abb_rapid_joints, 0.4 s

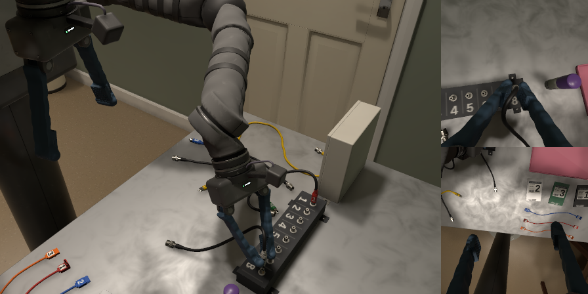R joints 115 37 -90 117 -103 116 -147, 400 -115 339, 0 0 -100, 16 -99 0, 124. L joints 81 19 -96 86 -141 70 -147, 655 -13 79, 46 -21 -87, -41 -91 1, 10. Camera 803 -422 660, -38 68 -62, 87 49 0
T_ROB_R: MoveAbsJ [115.5,37.1,-89.9,117.2,-103.3,115.7,-146.9], vmax, fine, tool0;
T_ROB_R: g_MoveTo 124.0;
T_ROB_L: MoveAbsJ [80.7,19.0,-96.1,86.1,-141.4,70.4,-146.8], vmax, fine, tool0;
T_ROB_L: g_MoveTo 10.0;

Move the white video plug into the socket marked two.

T_ROB_L: MoveAbsJ [81.0,19.6,-96.1,86.6,-142.0,71.4,-145.3], vmax, fine, tool0;
T_ROB_L: g_MoveTo 0.1;
